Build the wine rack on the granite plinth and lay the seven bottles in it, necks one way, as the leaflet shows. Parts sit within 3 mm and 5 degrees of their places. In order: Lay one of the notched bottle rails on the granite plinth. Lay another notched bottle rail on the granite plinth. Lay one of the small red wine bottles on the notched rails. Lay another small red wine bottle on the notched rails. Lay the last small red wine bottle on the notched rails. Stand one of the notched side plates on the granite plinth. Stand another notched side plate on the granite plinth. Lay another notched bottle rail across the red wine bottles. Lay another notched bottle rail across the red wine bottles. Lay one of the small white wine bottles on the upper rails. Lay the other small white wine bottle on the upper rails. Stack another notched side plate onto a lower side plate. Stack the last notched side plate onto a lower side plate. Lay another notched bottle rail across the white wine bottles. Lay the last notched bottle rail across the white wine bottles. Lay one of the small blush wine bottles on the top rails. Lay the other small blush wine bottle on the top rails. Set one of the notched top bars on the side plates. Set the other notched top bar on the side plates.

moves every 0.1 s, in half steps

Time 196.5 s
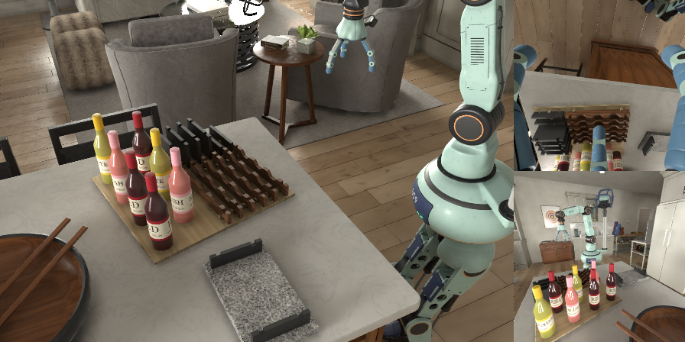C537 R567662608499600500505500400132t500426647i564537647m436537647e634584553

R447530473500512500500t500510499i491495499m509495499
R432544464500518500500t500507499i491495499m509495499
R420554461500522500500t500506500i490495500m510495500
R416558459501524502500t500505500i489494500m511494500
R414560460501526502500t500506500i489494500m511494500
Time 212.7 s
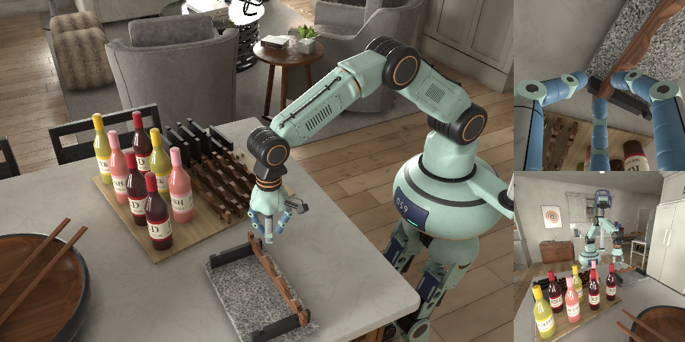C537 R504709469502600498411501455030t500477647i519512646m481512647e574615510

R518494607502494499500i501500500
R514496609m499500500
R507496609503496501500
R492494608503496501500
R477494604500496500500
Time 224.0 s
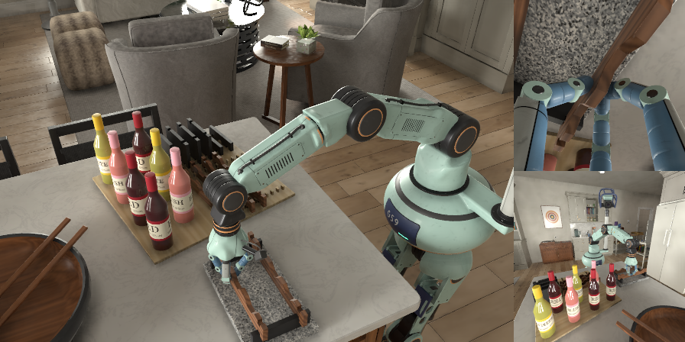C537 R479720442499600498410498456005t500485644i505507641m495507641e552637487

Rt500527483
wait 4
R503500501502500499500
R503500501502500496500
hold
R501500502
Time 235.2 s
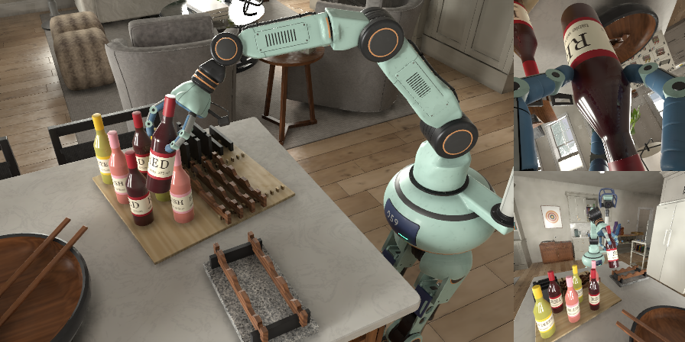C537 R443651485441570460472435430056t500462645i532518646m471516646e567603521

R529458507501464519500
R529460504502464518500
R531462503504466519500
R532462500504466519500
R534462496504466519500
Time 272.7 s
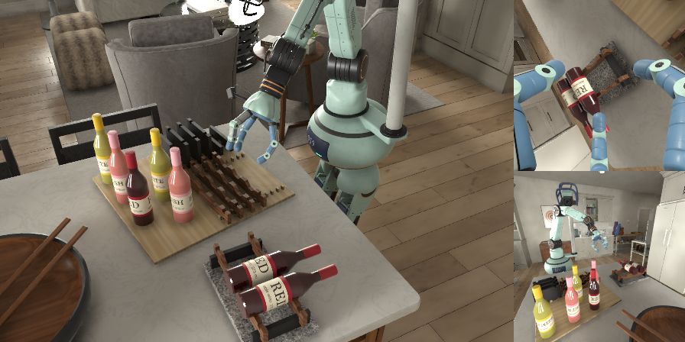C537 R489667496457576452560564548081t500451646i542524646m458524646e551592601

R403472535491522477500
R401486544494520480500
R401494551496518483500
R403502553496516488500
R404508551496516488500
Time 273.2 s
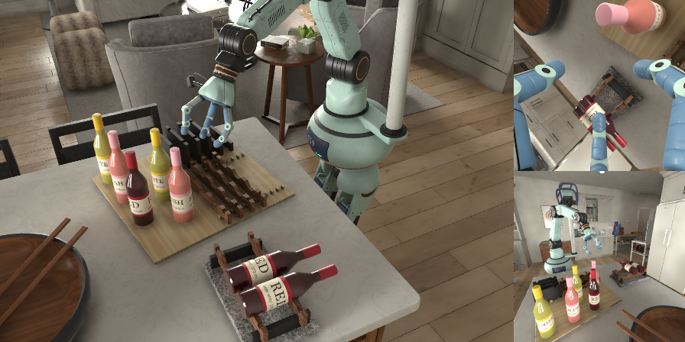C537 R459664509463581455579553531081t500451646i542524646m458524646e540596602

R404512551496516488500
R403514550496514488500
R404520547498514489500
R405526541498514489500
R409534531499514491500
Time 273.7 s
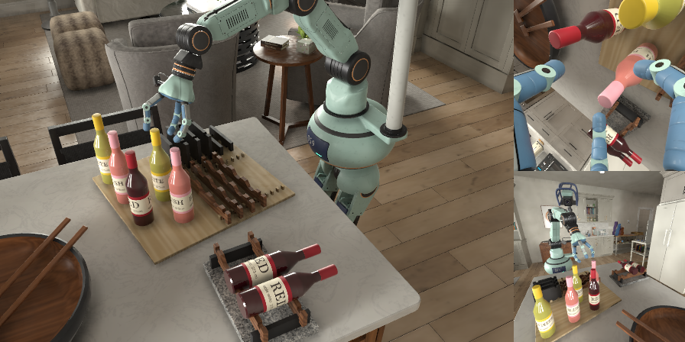C537 R436668520466584457587545520081t500451646i542524646m458524646e525605601

R422540517498512494500
R445542504498506497500
R468536495499504498500
R487520495
Ri501500501
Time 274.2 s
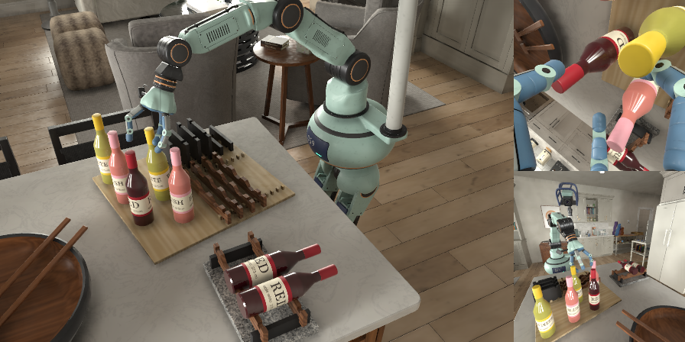C537 R423678522467585459590541514081t500451646i542525646m458524646e514616597

R500500500
Ri502499501
hold
R497508495
R492524488i501499500
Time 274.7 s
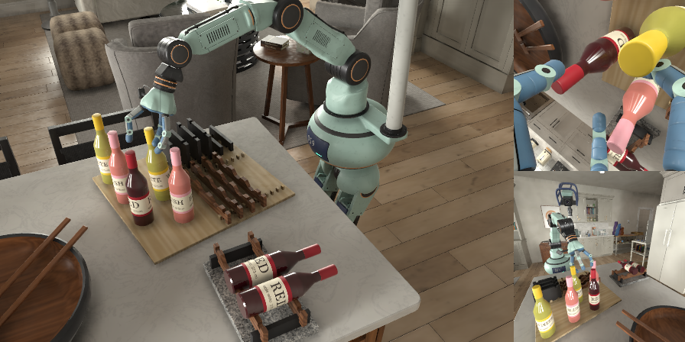C537 R423678521467585459590542514081t500451646i543525647m458524646e514616597

R488542479498498501500
R483556473
R480566468
R476568468i500500499
R474564469
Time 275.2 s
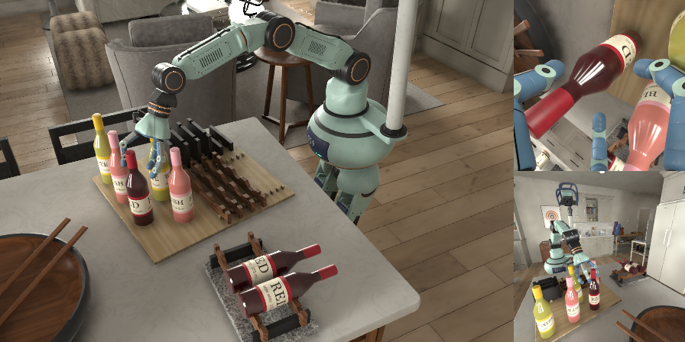C537 R418693514467585458590542515081t500451646i543524647m458524646e508628591

R477556474
R482544478t500500501
R486534483
R492524488
R497510495
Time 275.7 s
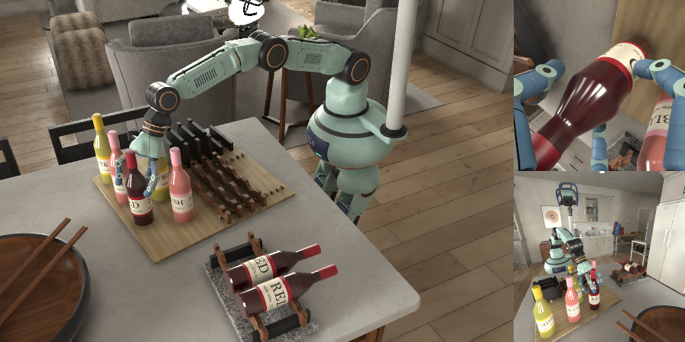C537 R414704509467585458590542515081t500451647i542524646m458524646e503641587

hold
Ri501501500
hold
hold
Rt500505499i496498500m504498500
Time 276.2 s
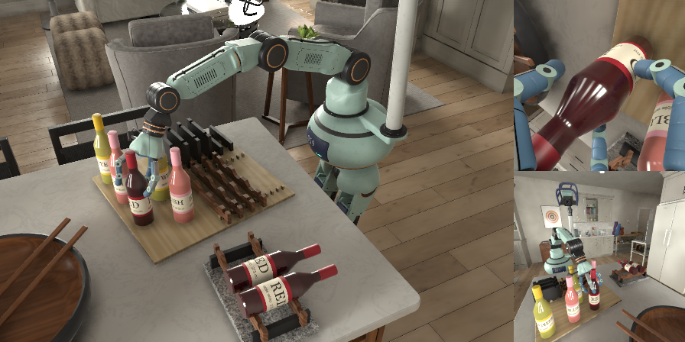C537 R414704508467585458589542515081t500451647i542524646m458524646e503641587

hold
Rt500505500i496497500m504498500
Rt500505500i496497500m504498500
Rt500505500i496497500m504498500
Rt500505500i496498500m504498500
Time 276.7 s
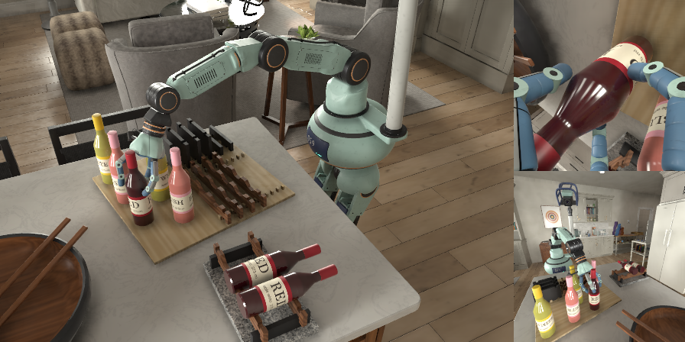C537 R414705508467585458589542515066t500460646i536521647m464521647e503641587

Rt500505500i501500500m504498500
Rt500504500m504497500
Rt500499500i501500500m504497500
Rt500505499i492495499m507496499
Rt500519494i475486492m522487492
Rt500532488i462478482m535480482
R500498500t500535485i459477477m539477476
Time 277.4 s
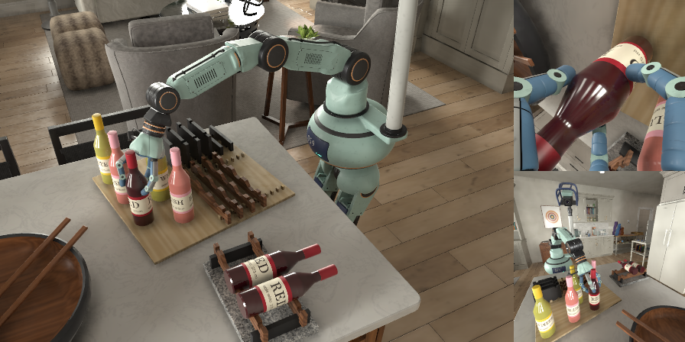C537 R414705509467585458589542515059t500464646i534520646m468518646e503641587

R500484500t500533485
R499468498
R499458498t500530486m539475476
R501462502497500499500
R502472503
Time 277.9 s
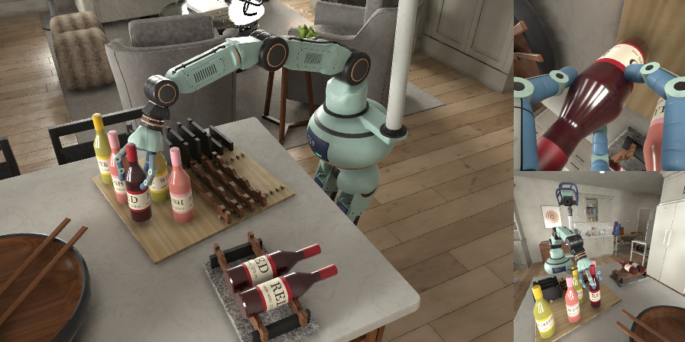C537 R414699508467585458590542515057t500466646i534519646m469520646e504640587

hold
hold
hold
R504474499498506504500
R511450498497514507500
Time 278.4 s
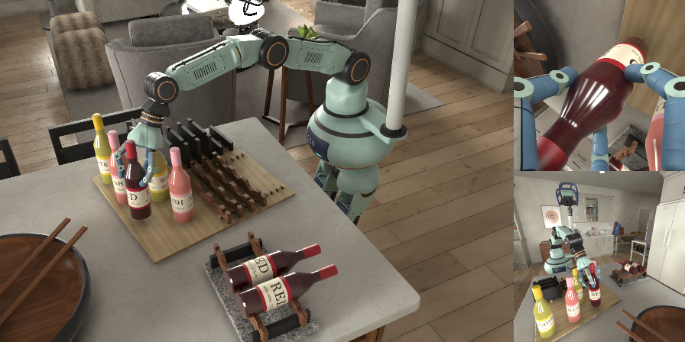C537 R414696508466584458590542513057t500466646i534519646m469520646e505638587

R521426495494522509500i460479478
R525420495492528513500
R526414492490532514500
R526418492491532511500
R525420490489532512500i460480478m538474476
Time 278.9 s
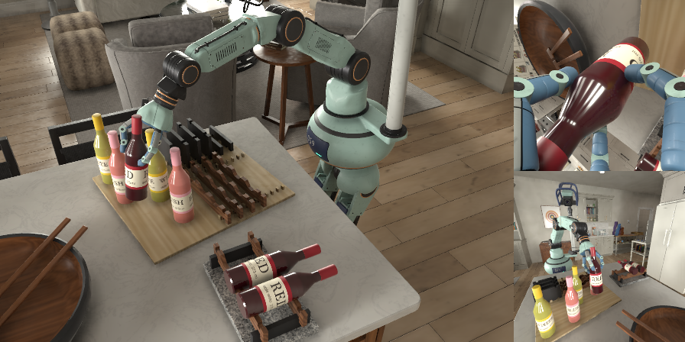C537 R419675506448577463585551487057t500466646i533519646m468520646e516621588

R525422490489532512500
R526422492488532511500
R528424491486532512500
R530428491484532511500
R536434492484532511500
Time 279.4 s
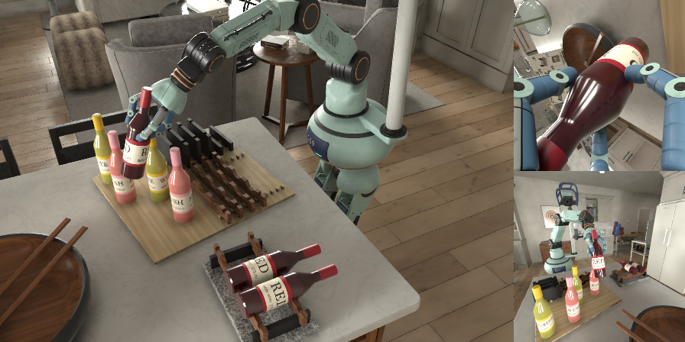C537 R425655504431566473571556456057t500466646i533519646m468519646e526613587

R539440493484534511500
R542446490482534510500
R546456490480532509500
R552464491480532509500
R558470492480532509500
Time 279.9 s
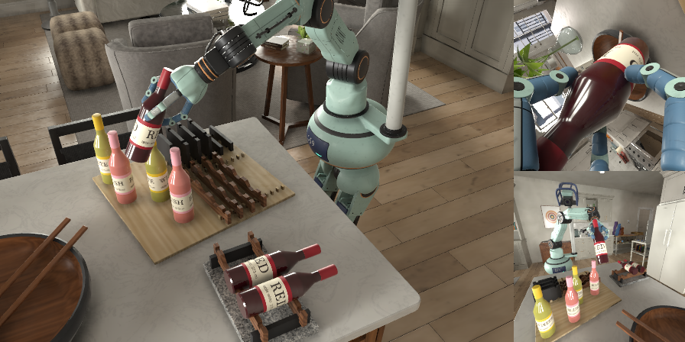C537 R437642502419556485548551429057t500466646i533519646m468519646e536609584

R561480494480530509500
R566490493477530509500
R571498494476530507500
R576506494476530507500
R579514494476528507500
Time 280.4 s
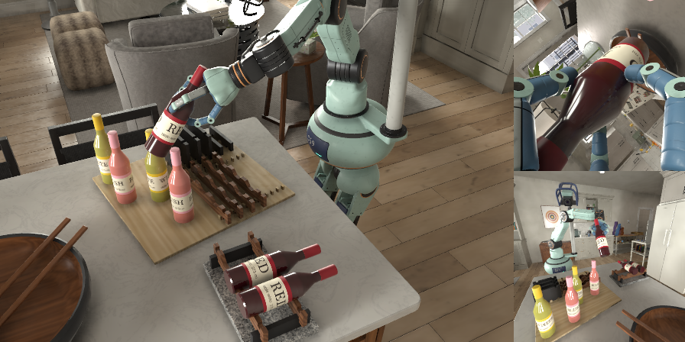C537 R455640501413549498522535409057t500466646i533519646m468519646e545606582

R579524494475528505500i460481478
R576528494473528507500
R568530490473528507500
R561530487472526505500
R555532484471524503500
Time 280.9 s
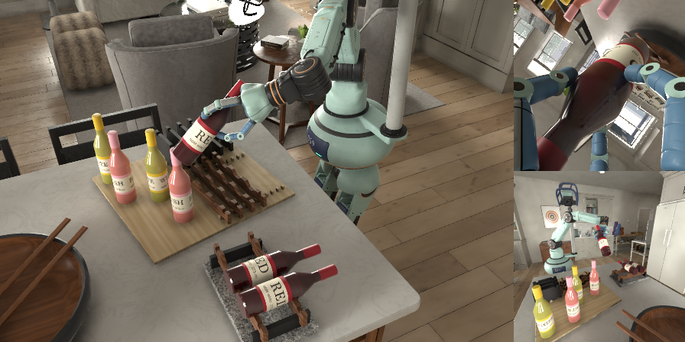C537 R474648499411545508497511401057t500466646i533519646m468519646e553607577

R549530486471524503500
R542530483471524503500
R538530481469524504500
R534530482469522504500
R531530481467520505500
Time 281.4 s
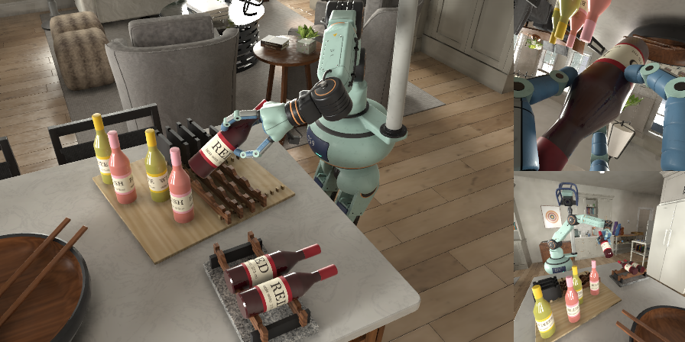C537 R485657494413547515475483405057t500466646i533519646m468519646e556614570

R527530479466520504500
R524530479466518504500m539475475
R523530477466518504500i459482479
R523528477466516504500
R519530478465516502500
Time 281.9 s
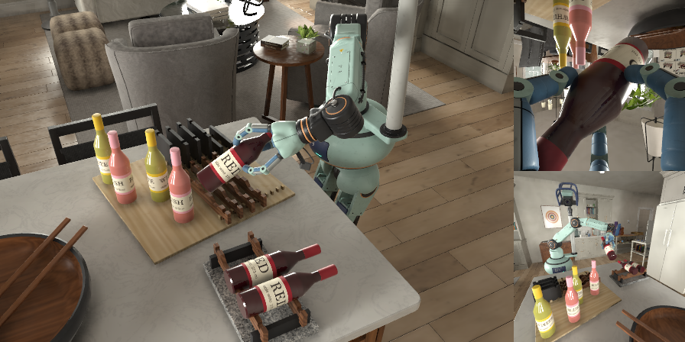C537 R492666488415550515460455420057t500466646i533519646m468518646e558620564

R516530477463514503500
R513530477463512503500
R512528475463512503500
R512530475462512502500
R510530476464510501500
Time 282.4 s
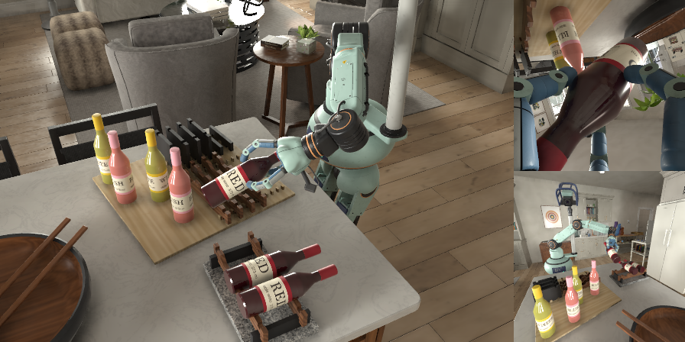C537 R495675481416553509451431446057t500465646i532519646m468518646e559625560

R509530474464508501500
R509530474462508502500
R510532476462508502500
R509530477465506502500i461483480
R505516487477504501500
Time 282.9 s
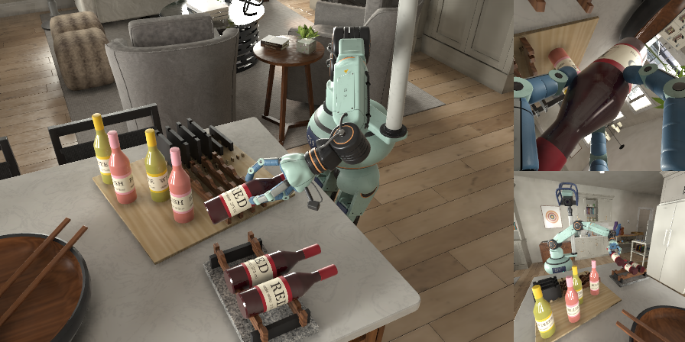C537 R497684475416555499448419473057t500465646i532519646m467517646e560627559

hold
hold
hold
Ri462483480m540478475
hold
R501496502499500503500
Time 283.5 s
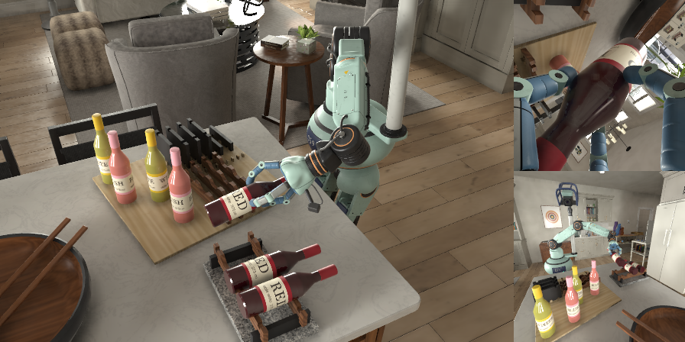C537 R497685473416555496447418479057t500465646i532519646m467517646e560626559

hold
hold
R505510489482502502500
R507526478468504503500
R509534474462502502500
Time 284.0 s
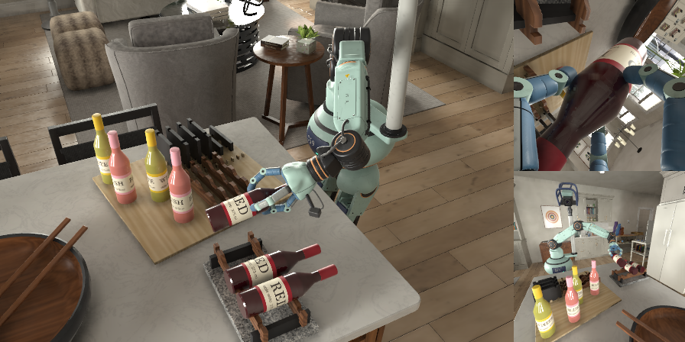C537 R498689470416553490448415493057t500465646i531519646m467517646e560627559

R509534477461502500500
R509534477460500501500
R509536477461500503500
R509536477464500501500i463482481m541479476
R508534480467498501500
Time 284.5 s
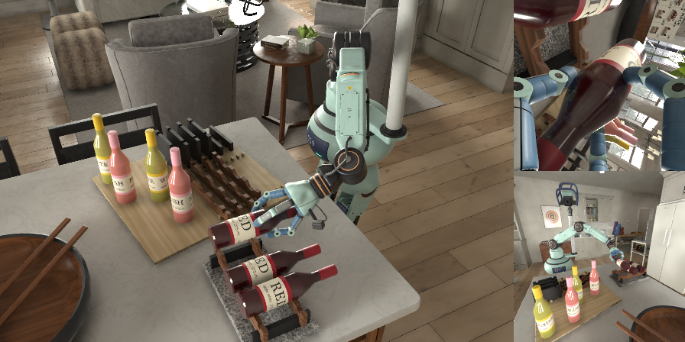C537 R500700463416547473447418523056t500465646i531519646m466517646e560629557

R507530485475498503500
R506524491484498501500
R502512496491498501500
R500500500t499531487i465481481m542480475
hold
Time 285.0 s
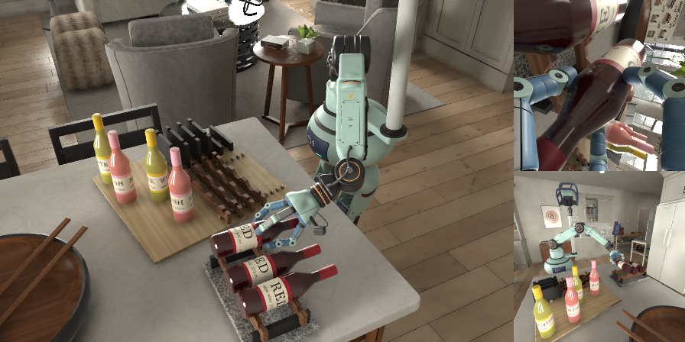C537 R501704461416543467447421531056t500465646i531519646m466517646e560631556

hold
R504516502500498500500
R506536505501494497500
R505540504
R503530501
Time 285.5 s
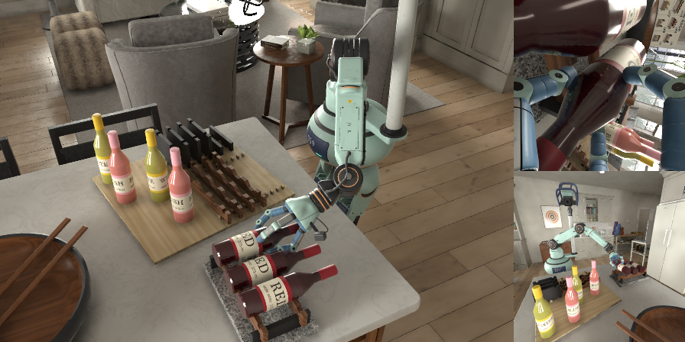C537 R501711461418545465444422529056t500465646i531518646m467517646e560633555

R501516502
R501504502
hold
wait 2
R501500502
R501504502t499531487i466481482m543480475
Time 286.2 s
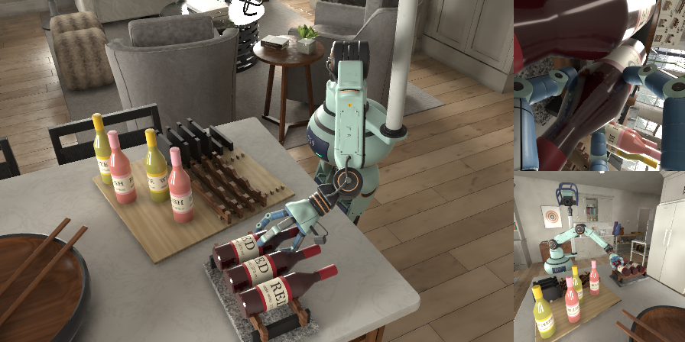C537 R501714461418545465444422529056t500465646i531518646m467517646e559635555

R501506502
R501504502
R501506502t499531487m543479474
R501508502
R500496500
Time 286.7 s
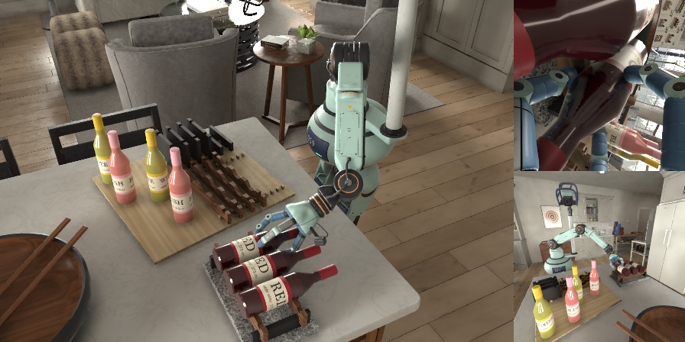C537 R501715462418545465445422529057t500465646i532519646m468518646e559636554

R500496500
hold
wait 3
R500500500500500500500t499519494i477488492m529486488
Rt500503499i496498499m505497499
Rt500498500i501501500m499501500
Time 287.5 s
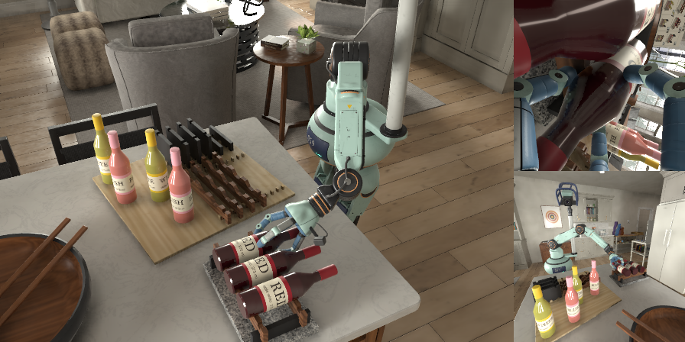C537 R501715461418546465444422529057t500465646i532518646m467518646e559635554

R500500500t500497500i503502500m497502500
Rt500493500i506504500m495504500
Rt500492500i506504500m495504500
Ri504502500
Rt500498500m499501500
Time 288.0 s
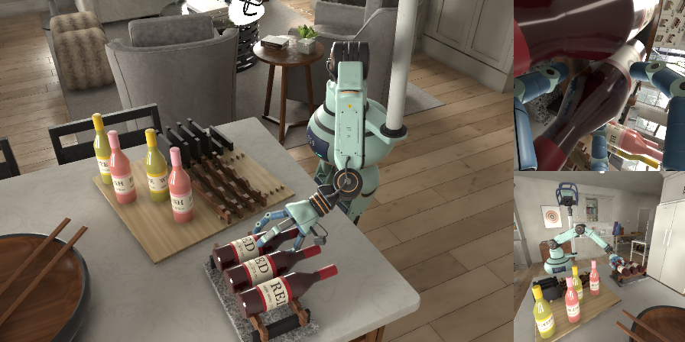C537 R501714461418546465444422529073t500456646i538522646m461522646e559635554

hold
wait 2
R515486507503500493500t500503500i497499500m503498500
R532468514507498485500t500504500i496498500m504498500
R548452520510498479500t500504500i496498500m504498500
R553444527510500476500t500501500i499500500m501499500
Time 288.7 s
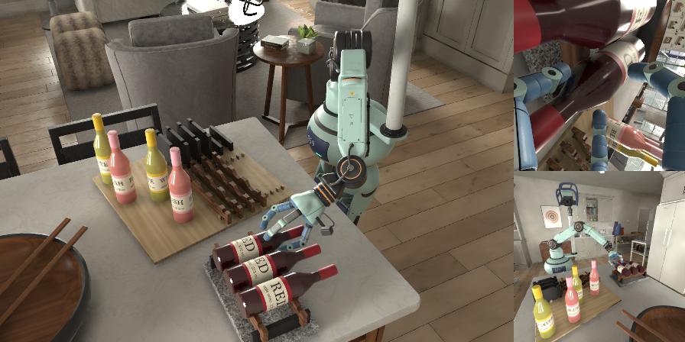C537 R508709464423555466437427525067t500458646i536521646m464521647e561627558

R541442542512498479500t500507499i491495498m510494498
R522442560516494484500t500502500i498499500m502499500
R487452577519490485500t500507499i491495498m509495498
R457466586523488484500t500499501i502501501m497502501
R439476588523486484500
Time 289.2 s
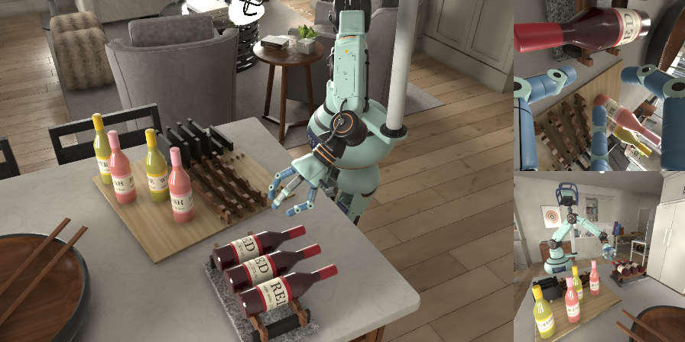C537 R510696481435570471425435509053t500464646i529517645m471517645e559608574

R434482587523484484500t500497501
R434484587520484484500
R435486586519486485500
R439488588517488486500
R441488591516488489500
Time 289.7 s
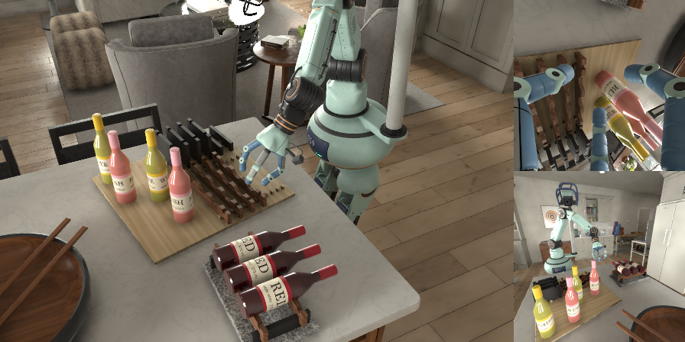C537 R492692505450583476417446487061t500461647i533519646m466519647e551598591

R445490593513488491500
R447490595510490490500
R452492596510492490500
R455494597510492493500
R455494597508492494500
